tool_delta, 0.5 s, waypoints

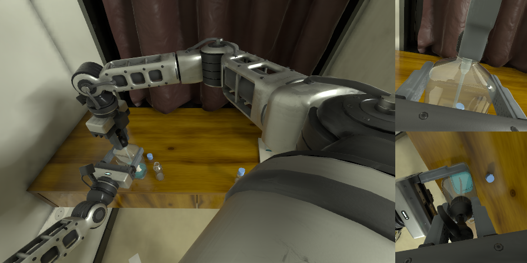R -237 391 346, 0 100 0, 22 0 97, 30. L -235 443 354, 17 -1 98, 98 0 -17, 79. Base. Head -48 45. Camera 1338, 0 71 71, 100 0 0

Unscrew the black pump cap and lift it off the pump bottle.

R499500500500500499562 L500499501500499500494 B500500500
